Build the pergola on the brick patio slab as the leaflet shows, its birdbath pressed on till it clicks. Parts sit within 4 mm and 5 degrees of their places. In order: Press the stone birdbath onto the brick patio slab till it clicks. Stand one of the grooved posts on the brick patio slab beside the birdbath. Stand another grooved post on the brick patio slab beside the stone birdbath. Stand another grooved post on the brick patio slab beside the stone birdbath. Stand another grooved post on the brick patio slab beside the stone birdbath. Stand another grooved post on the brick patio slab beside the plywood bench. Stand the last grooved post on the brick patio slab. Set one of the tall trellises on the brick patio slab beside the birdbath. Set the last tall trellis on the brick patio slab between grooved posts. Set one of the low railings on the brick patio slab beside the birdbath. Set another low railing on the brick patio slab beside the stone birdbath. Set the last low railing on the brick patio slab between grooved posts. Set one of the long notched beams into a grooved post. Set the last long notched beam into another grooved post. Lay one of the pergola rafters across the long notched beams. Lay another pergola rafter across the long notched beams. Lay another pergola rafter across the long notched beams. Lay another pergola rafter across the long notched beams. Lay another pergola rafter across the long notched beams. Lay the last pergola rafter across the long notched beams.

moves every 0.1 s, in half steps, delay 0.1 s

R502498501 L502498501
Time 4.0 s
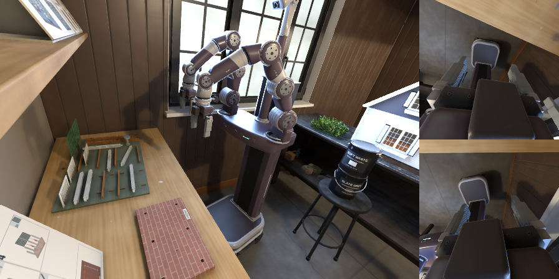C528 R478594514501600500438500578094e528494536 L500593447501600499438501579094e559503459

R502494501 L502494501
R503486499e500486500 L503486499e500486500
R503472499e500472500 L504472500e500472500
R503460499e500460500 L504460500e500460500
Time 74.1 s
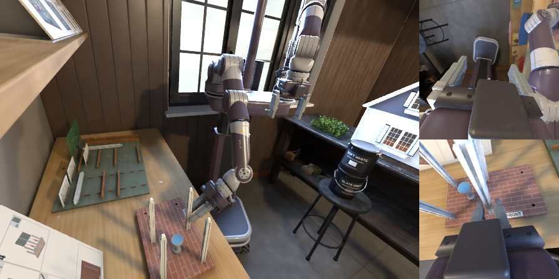C528 R497634364428558463453498588025e530549430 L576554414501600500401501486094e596463471

R505494504
R521482512
R535470521500502500500
R529464533501506494500
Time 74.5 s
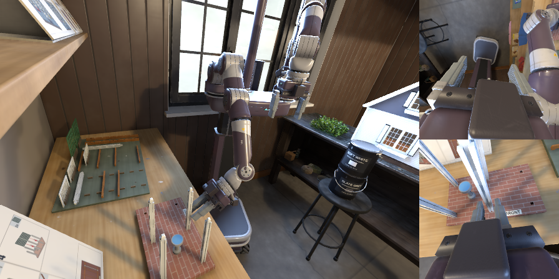C528 R500632365428559463453499588025e531547431 L576554414501600500401501486094e596463472

R508468544502514486503
R466480550504526473500
R425494556506536463500
R405502557507540457500
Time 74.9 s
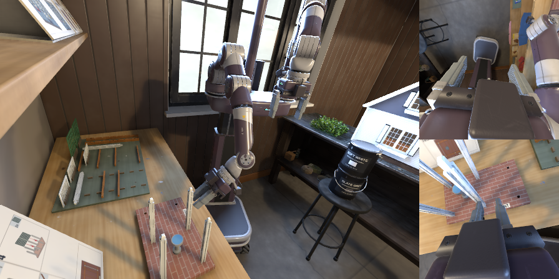C528 R496627375434571475468503595028e527532432 L577554414501600500401501486094e596463472

R403504561506542454500
R403500561504544453500
R405498562500542453500
R407498558494542455503
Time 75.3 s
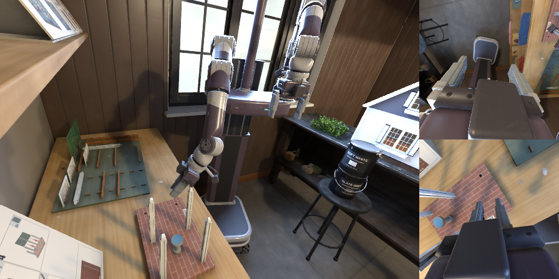C528 R479628385453588493496506600028e513524432 L576554414501600500401501486094e596463471

R408498556489542457500
R409496553485542457500
R407494552482542458500
R407494552479542459500
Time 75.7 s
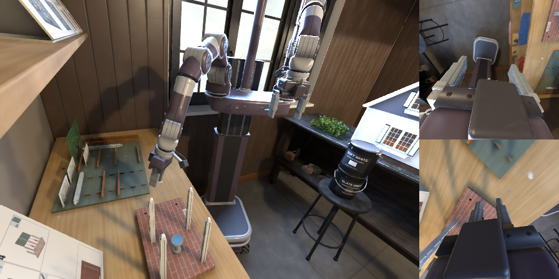C528 R459628396481598494528511595031e491516436 L576554414501600500401501486094e596463471

R410494551478542461500
R410492546474540466500
R409490544469540468500
R407488543465540471500e431538581 Le497502496
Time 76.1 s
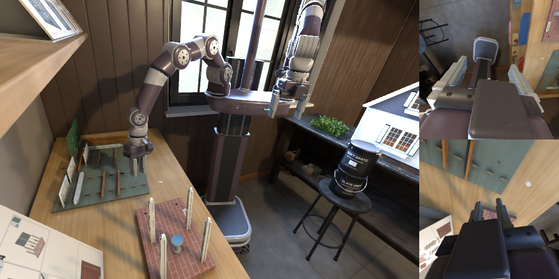C528 R437627407505597477562515577031e466516450 L576554414501600500401501486094e596463471

R405488544462540473500
R405488542462540478500
R412490538465538479500
R430490531473530483500
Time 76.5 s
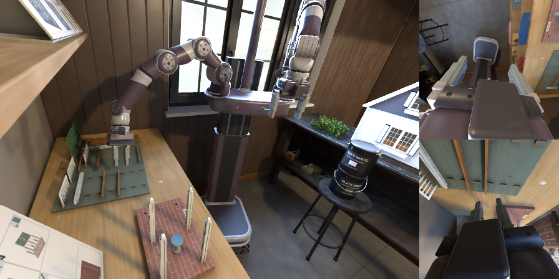C528 R420625414511588453582518554031e457523462 L576554414501600500401501486094e596463471

R451492524481520489500
R476496513489512495500
hold
R504498502
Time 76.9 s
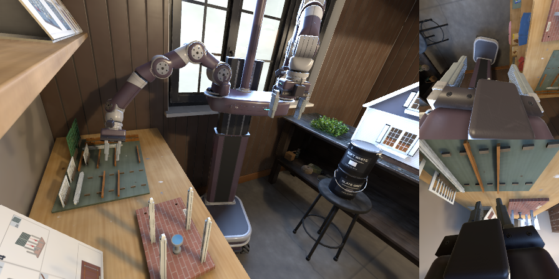C528 R410624418511581442590517540031e451529470 L576554414501600500401501486094e596463471

hold
hold
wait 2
R504498502
hold
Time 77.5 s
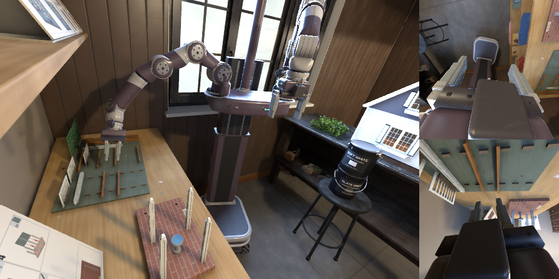C528 R411625418510581442590517540031e451529470 L576554414501600500401501486094e596463471

hold
R502496501
hold
B500497500
B501487500
B502472500
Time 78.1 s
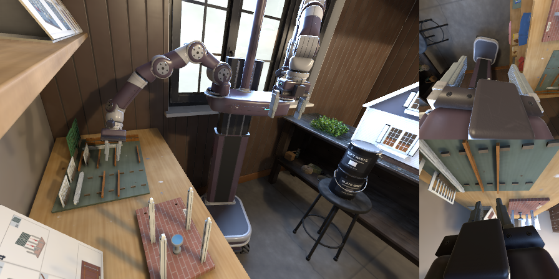C528 R410624417510581442590518540031e449529470 L576554414501600500401501486094e594463471

B503460500
B503452500
B503451499
B503455499
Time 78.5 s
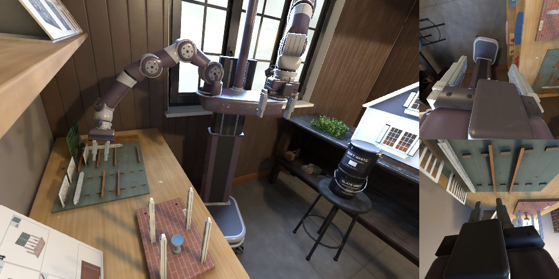C528 R396624414510581442590518540031e436529467 L562554411501600500401501486094e581463468

B502465500
B501477500
hold
hold
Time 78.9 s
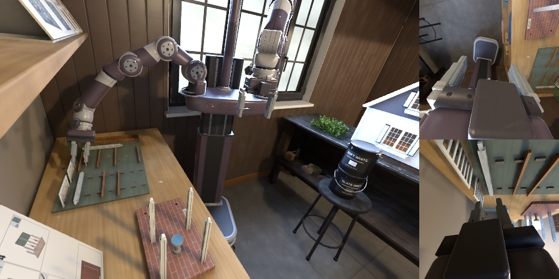C528 R380625411511581442590517540031e421528464 L545554408501600500401501486094e566463465

hold
hold
hold
hold
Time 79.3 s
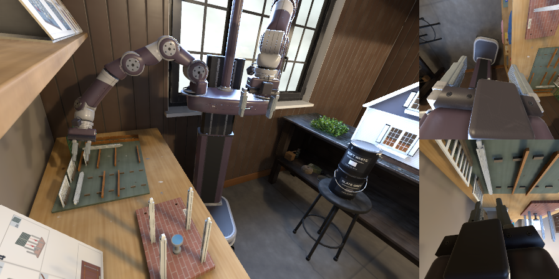C528 R381624412510581442590517540031e421529464 L547554408501600500401501486094e566463465

hold
hold
hold
hold
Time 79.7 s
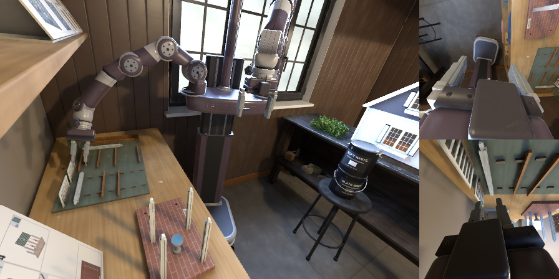C528 R380625412510581442590517540031e421529464 L546554408501600500401501486094e566463465

R504512502
R504522500
R504518500
R504504502
